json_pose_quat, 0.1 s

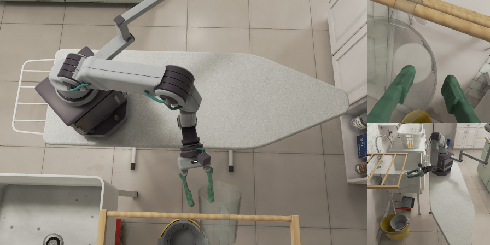R 482 37 1082, 81 -54 -22, -55 -83 1, 38. Camera 456 3 1932, -18 17 -97, 69 73 0
{"arm": {"position": [0.482, 0.037, 1.082], "rotation": [0.184, 0.749, -0.221, 0.597], "gripper": 0.038}}

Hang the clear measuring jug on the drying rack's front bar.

{"arm": {"rotation": [0.183, 0.749, -0.221, 0.597]}}
